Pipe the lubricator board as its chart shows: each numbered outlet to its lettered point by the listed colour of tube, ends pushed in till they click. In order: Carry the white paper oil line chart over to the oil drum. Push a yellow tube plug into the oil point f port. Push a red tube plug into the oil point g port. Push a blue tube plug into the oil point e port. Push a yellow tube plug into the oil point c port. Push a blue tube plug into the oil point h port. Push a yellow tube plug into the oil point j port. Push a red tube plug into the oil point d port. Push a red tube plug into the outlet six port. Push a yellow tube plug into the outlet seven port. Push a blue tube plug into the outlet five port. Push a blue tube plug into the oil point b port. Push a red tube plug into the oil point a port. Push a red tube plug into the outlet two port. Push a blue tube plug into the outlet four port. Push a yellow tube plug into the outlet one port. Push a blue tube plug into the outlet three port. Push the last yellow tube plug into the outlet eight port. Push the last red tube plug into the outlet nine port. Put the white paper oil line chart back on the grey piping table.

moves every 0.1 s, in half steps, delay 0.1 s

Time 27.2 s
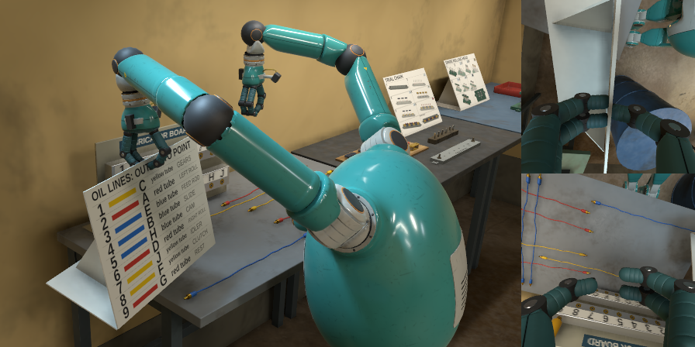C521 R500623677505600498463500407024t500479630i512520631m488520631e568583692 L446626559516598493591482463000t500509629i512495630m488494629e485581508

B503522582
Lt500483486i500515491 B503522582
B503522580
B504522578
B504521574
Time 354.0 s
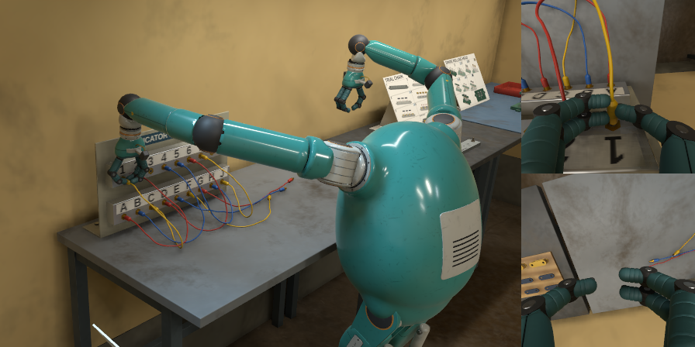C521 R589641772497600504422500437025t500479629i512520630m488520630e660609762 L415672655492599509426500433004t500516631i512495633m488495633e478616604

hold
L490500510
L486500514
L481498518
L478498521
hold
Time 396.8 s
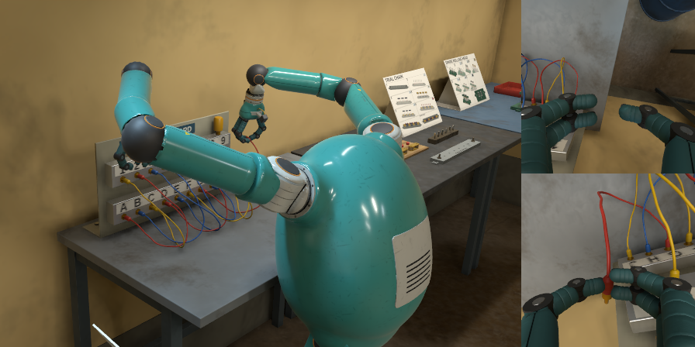C521 R497663730489599513424500436005t500488629i512510630m488510631e576616730 L430641607496600502447500415024t500521629i512480630m488480631e450599535

R452564463499468498500
R470546482500482500500
hold
R500500500
hold
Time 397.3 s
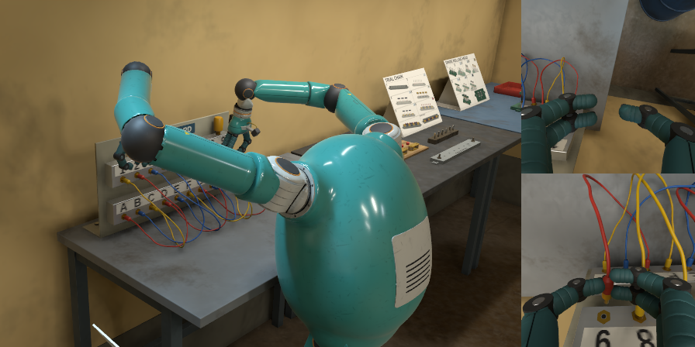C521 R490672725488599511435501424005t500488629i512510630m488510631e570621729 L430641607496600502447500415024t500521629i512480630m488480631e450599535

hold
hold
hold
R500500503
hold
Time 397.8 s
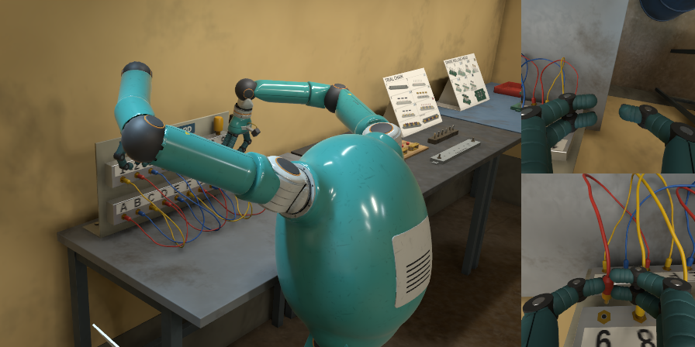C521 R490672725488599511434500425005t500488629i512510630m488510631e571621729 L430641607496600502447500415024t500521629i512480630m488480631e450599535

hold
hold
R493502515498488497500
R486502529495478493500
R482502530495482493500
R482502523
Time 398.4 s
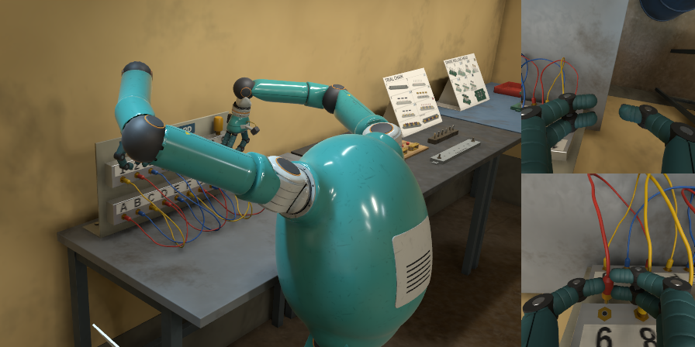C521 R489672729490599508441500419005t500488629i512510630m488510631e569622729 L430641607496600502447500415024t500521629i512480630m488480631e450599535

R486500515500496500500
R490500510
R490500510
R486500512
hold
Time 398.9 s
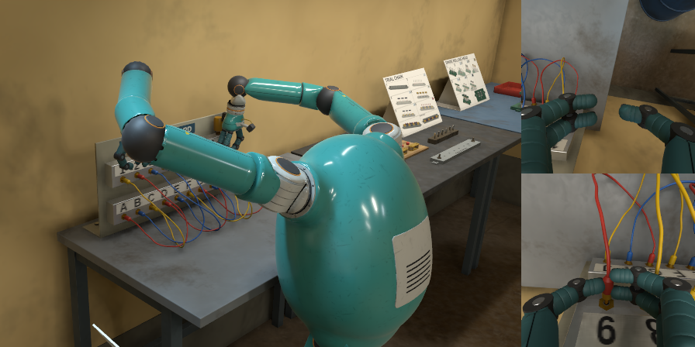C521 R485673733491599506445500417005t500488629i512510630m488510631e564623727 L430641607496600502447500415024t500521629i512480630m488480631e450599535

Rt500515490i500488493m500485492
Rt500517488i500486492m500484490
Rt500519486i500485490m500482489
R495500503
R493498507
R488498511
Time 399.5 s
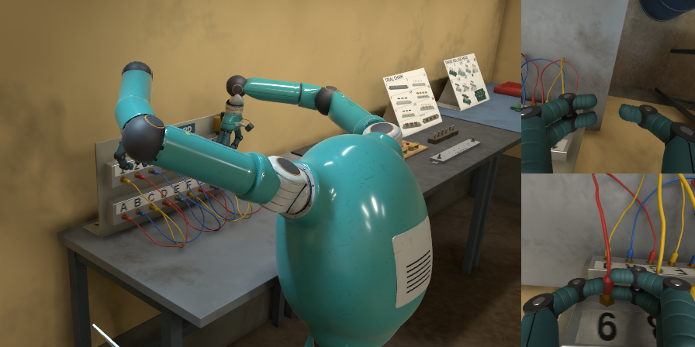C521 R484673734491599506445500417004t500488629i512510630m488510631e563623727 L430641607496600502447500415024t500521629i512480630m488480631e450599535

R483498514501502502500
R481496518
hold
hold
hold
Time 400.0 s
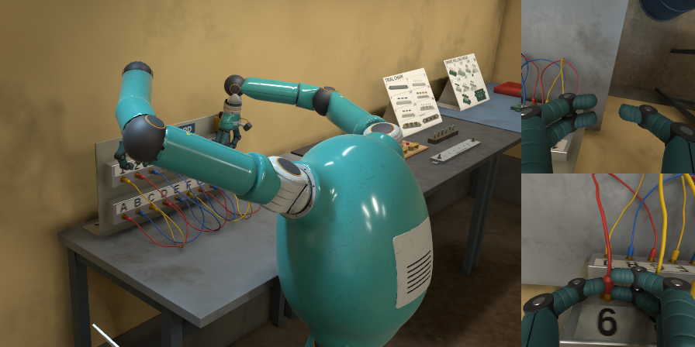C521 R483672735491599506444500417004t500489629i512510630m488510631e561623726 L430641606495600502447500415024t500521629i512480630m488480631e450599535

hold
R496498505
R503498498
R505498497
hold
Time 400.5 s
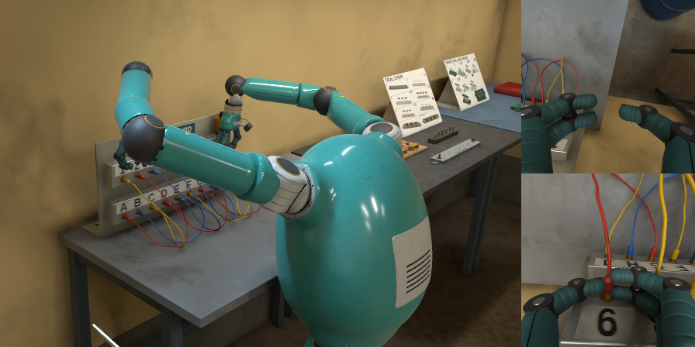C521 R483672735490599507444500417004t500488629i512510630m488510631e563623727 L430641607496600502447500415024t500521629i512480630m488480631e450599535

Rt500518487i500485491m500483490
hold
Rt500519486m500482489
R500500500t500513490i500490493m500488492
R498500504t500502497i500500498m500499497
Rt500493501i500507500m500507499
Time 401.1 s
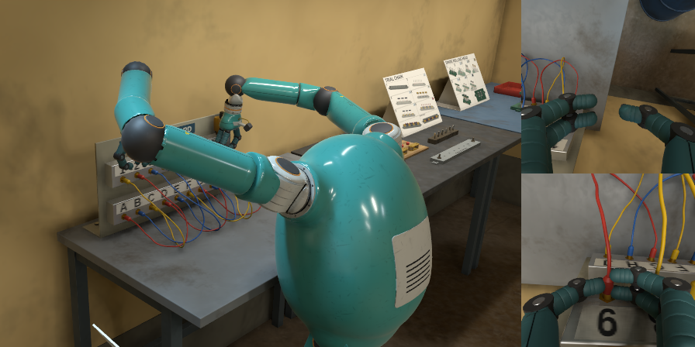C521 R483672735490599507444500417005t500488629i512510630m488510631e562623727 L430641607496600502447500415024t500521629i512480630m488480631e450599535

Rt500492502i500508501m500508500
Rt500492501i500508501m500508500
Rt500497500i500504501m500504501
Ri500501500m500501500
hold
R499498498t500501500
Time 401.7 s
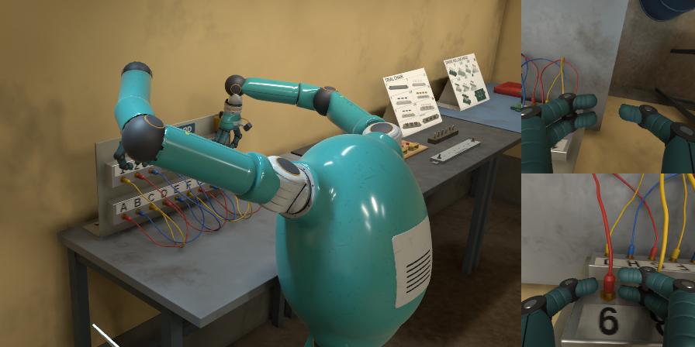C521 R483672735490599507444500417022t500480630i512519631m488519631e562623727 L430641607496600502447500415024t500521629i512480630m488480631e450599535

R500498497
hold
hold
hold
R518484487t500498500i500501500m500501500 L506474523497506495500
R536464475e534474510 L512448545493512490500
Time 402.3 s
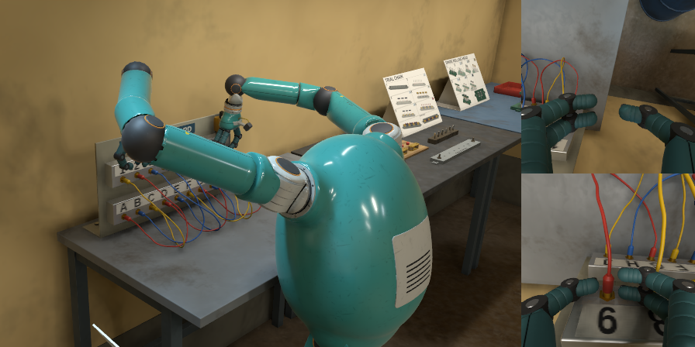C521 R483672734490599507444500417021t500481630i512519631m488519631e564623727 L430641607496600502446500416024t500521629i512480630m488480631e450598538

R552438473e547460511 L517436554492514489500
R558420481500502500500m500501500 L517440552491512487500
R552404497501504502500 L515440553491514487500
R547396511501506502500 L513444550492514489500e508468577
R553402516499506498500 L509466530e511474544
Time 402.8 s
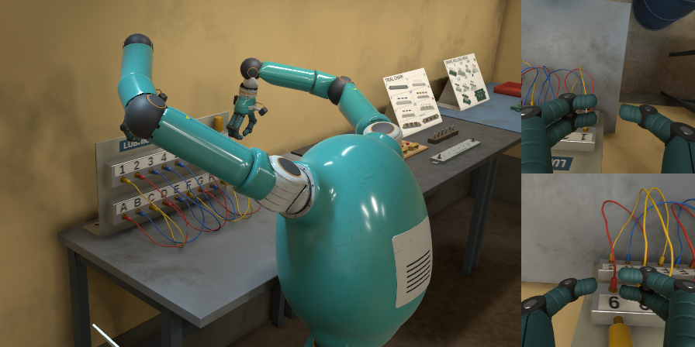C521 R496654730489599508443501418024t500479630i512520631m488520631e574614729 L434626620507600495437500423024t500521629i512480630m488480631e448592556

R564408511499506498500
R578420499498508497500e555458495
R586430486497510495500e567454491 L499502498500500500500
R582434474500510500500e569462490 L500500500
R572436466503508505500e564464487
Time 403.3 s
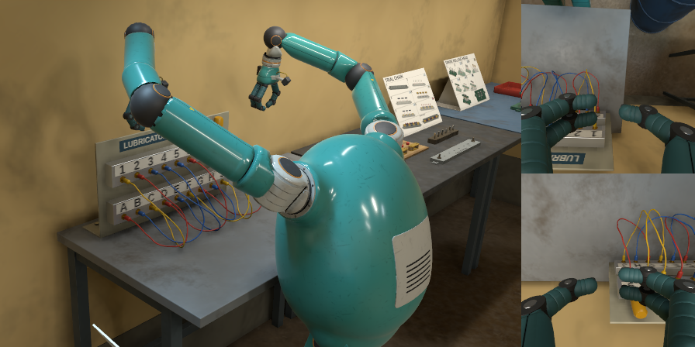C521 R517628730491599508436500423024t500479630i512520631m488520631e592600727 L435622624509599492434500425024t500521629i512480630m488480631e449589561

R541458476
R513486491500502500500
hold
hold
R500500500
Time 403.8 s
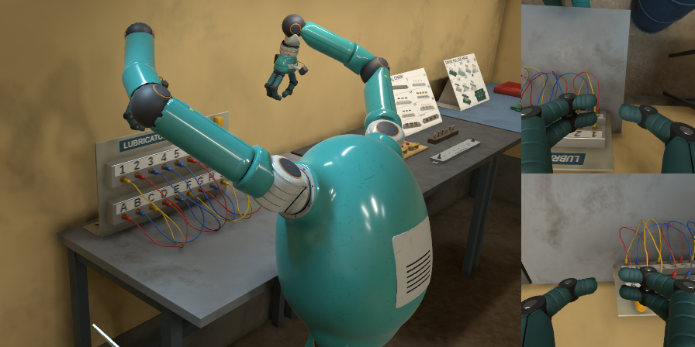C521 R524621726489599510434500425024t500479630i512520631m488520631e597597726 L435621624509599492434500425024t500521629i512480630m488480631e449589561

hold
L502498499
L502498499
L500498500
hold
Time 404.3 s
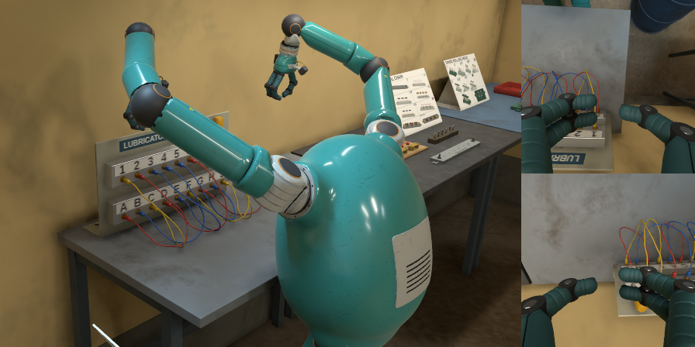C521 R524621726489599510434500425024t500479630i512520631m488520631e597597726 L436621624509599492434500425024t500521629i512480630m488480631e449589561

hold
hold
B500500502
B499503508
B498507518
B496511528
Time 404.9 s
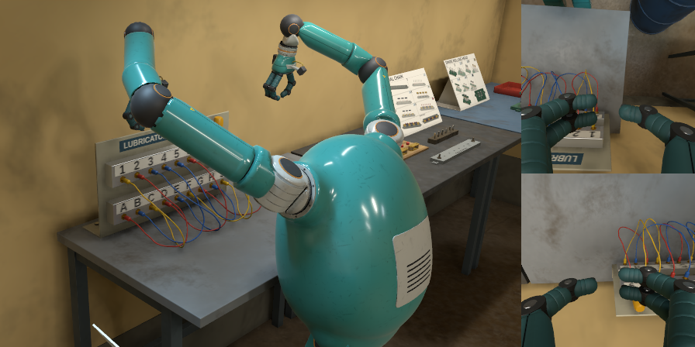C521 R522621725488599509436500424024t500479630i512520631m488520631e596597725 L435621621509599492435500424024t500521629i512480630m488480631e450589560

B495514536
B494517545
B492520552
B491522559
B490524565
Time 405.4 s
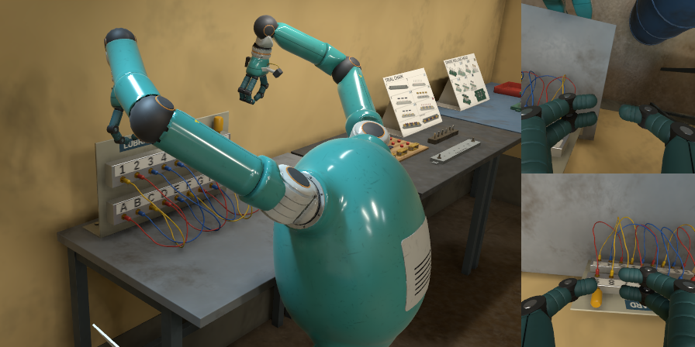C521 R497621704487599507451500413024t500479630i512520631m488520631e568597719 L430621586510599494451500413024t500521629i512480630m488480631e457589528

B490526571
B489528574
B488529578
B488530580
B488530580
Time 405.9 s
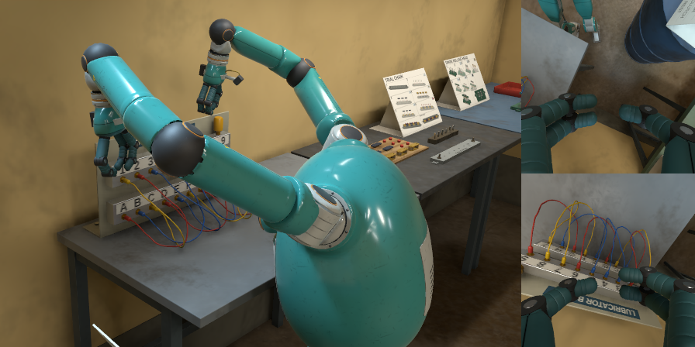C521 R469621669486599504475500403024t500479630i512520631m488520631e538597704 L435621538512599497475500403024t500521629i512480630m488480631e473589493

B488529579
B488528577
B489528575
B490527572
B490525567
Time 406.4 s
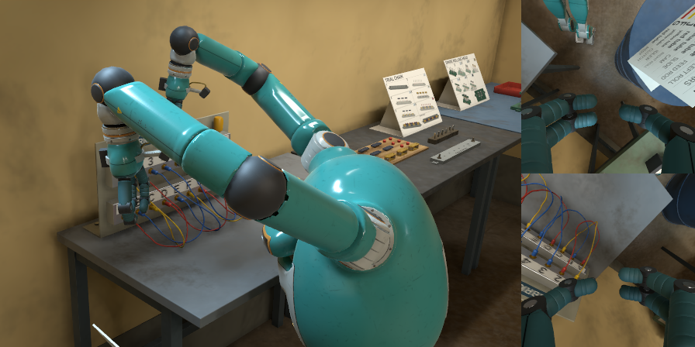C521 R448621617485599499507500400024t500479630i512520631m488520631e499597669 L458621482512599501507501400024t500521629i512480630m488480631e512589448

B491523561
B492521555
R501500502 B493518547
B495515540
B496511531
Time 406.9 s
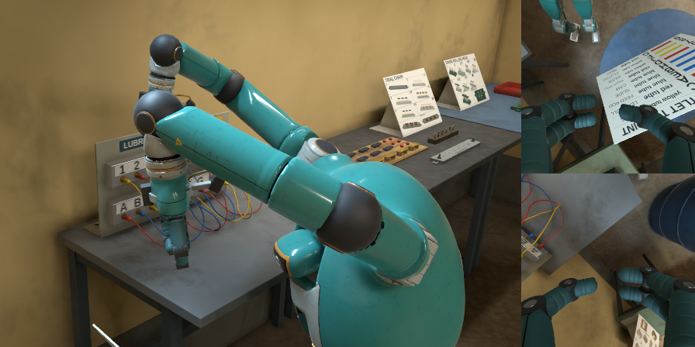C521 R444621585486599496526500403024t500479630i512520631m488520631e486597648 L479621454511599504526501403024t500521629i512480630m488480631e536589432

B497508521
B498505512
hold
hold
hold
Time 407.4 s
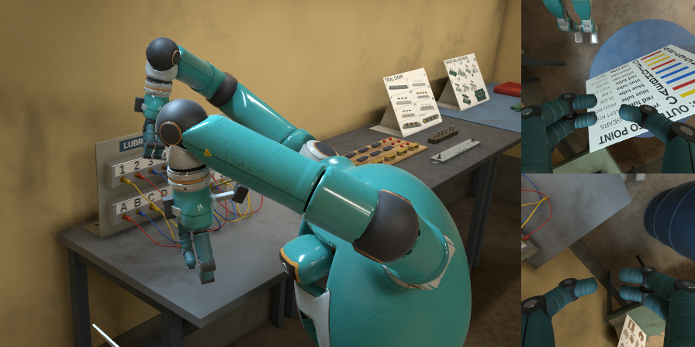C521 R445621575486599496531500405024t500479630i512520631m488520631e482597638 L486621447511599504531501405024t500521629i512480630m488480631e547589427

hold
hold
L479498473498476499500t500502500i500498500m500498500e493488512
L457496448496452500500t500511500i500490500m500489500e480486522
L449494442494444499500i500490500e465494526
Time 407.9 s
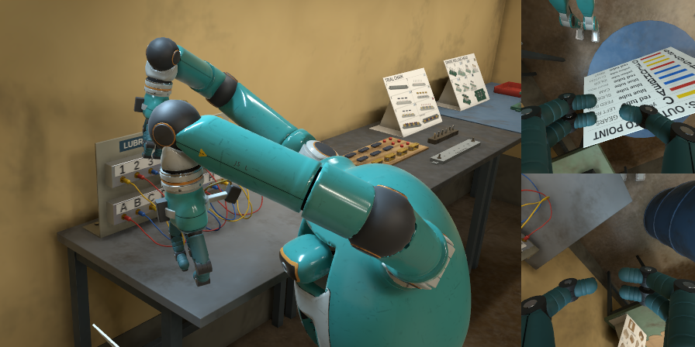C521 R444621576486599495531500405024t500479630i512520631m488520631e482597638 L482620442511599505547499412030t500524629i512477631m488477631e544587429

L454494445492442499500
L466498459493442497500
L480504476495442498500
L498504495495444498500
L514506513495444496500
